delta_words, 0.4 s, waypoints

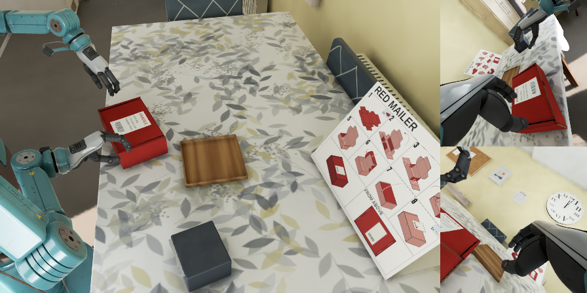R -277 692 659, 62 71 33, 63 -71 33, 30, tips 15 24 124, 21 69 125, 4 70 125. L -370 668 919, 11 99 4, -79 6 61, 49, tips 15 -15 125, 21 -79 125, 4 -79 126. Base. Camera 831, -1 71 70, 100 1 0

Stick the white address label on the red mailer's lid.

R right 0 tipaway 0 open 1t500500500i500500500m500500500 L left 18 up 22 away 55 tipaway 1 ccw 11 tipright 4 open 1t500500500i500500500m500500500 B500500500
